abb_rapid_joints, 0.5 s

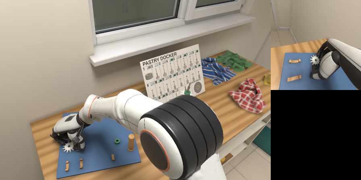R joints -16 36 94 44 36 -84, 661 296 8, -9 7 -99, 63 78 0, 27, tips 23 33 156, 23 100 157, 9 62 104, -14 57 93, -30 56 83. Torso joints 453. Base. Camera 165 193 725, 71 -28 -65, -33 -94 4
MoveAbsJ [-16.1,36.5,94.3,43.7,36.5,-84.4], vmax, fine, tool0;
g_MoveTo 26.6;
Set_thumb [22.7,32.7,156.4];
Set_index [23.3,99.7,157.3];
Set_middle [8.7,61.6,104.3];
Set_ring [-14.0,57.2,92.7];
Set_little [-30.3,55.7,83.4];
Set_torso [453.3];
Set_base [0.0,0.0,0.0];

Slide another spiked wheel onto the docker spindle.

MoveAbsJ [-16.2,36.5,94.4,43.9,36.3,-84.6], vmax, fine, tool0;
g_MoveTo 8.3;
Set_thumb [24.0,39.8,152.8];
Set_index [24.5,92.6,154.0];
Set_middle [9.3,61.6,95.5];
Set_ring [-13.9,58.1,84.5];
Set_little [-29.9,57.5,76.5];
Set_base [-0.1,-0.2,0.0];
